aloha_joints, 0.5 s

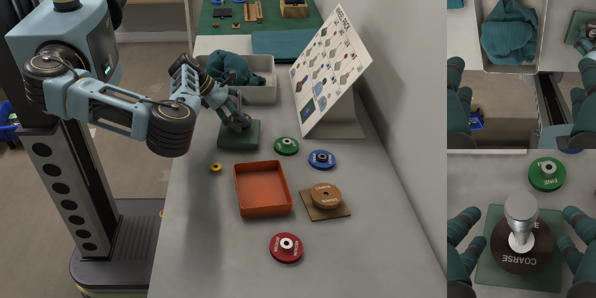R joints 77 23 -97 118 -151 92 8, 480 -16 86, 71 -1 -70, -1 -100 1, 83, tips 19 -49 131, 19 50 131, -19 49 131, -19 -49 131. L joints 147 33 -127 75 -47 103 -59, 479 233 397, 0 0 -100, 0 -100 0, 112, tips 19 66 131, 19 -66 131, -19 -66 131, -19 66 131. Torso joints 649. Base. Camera 456 -877 716, -3 75 -66, 100 1 -3
[2.571, 0.575, -2.216, 1.309, -0.812, 1.794, -1.024, 1.00, 0.019, 0.066, 0.131, 0.019, -0.066, 0.131, -0.019, -0.066, 0.131, -0.019, 0.066, 0.131, 1.349, 0.399, -1.693, 2.053, -2.635, 1.599, 0.143, 0.74, 0.019, -0.049, 0.131, 0.019, 0.050, 0.131, -0.019, 0.049, 0.131, -0.019, -0.049, 0.131, 0.649, 0.000, 0.000, 0.000]

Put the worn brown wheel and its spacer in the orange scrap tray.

[2.570, 0.575, -2.216, 1.308, -0.812, 1.794, -1.024, 1.00, 0.019, 0.066, 0.131, 0.019, -0.066, 0.131, -0.019, -0.066, 0.131, -0.019, 0.066, 0.131, 1.344, 0.401, -1.697, 2.053, -2.641, 1.594, 0.145, 0.74, 0.019, -0.049, 0.131, 0.019, 0.050, 0.131, -0.019, 0.033, 0.132, -0.019, -0.033, 0.132, 0.649, 0.000, 0.000, 0.000]
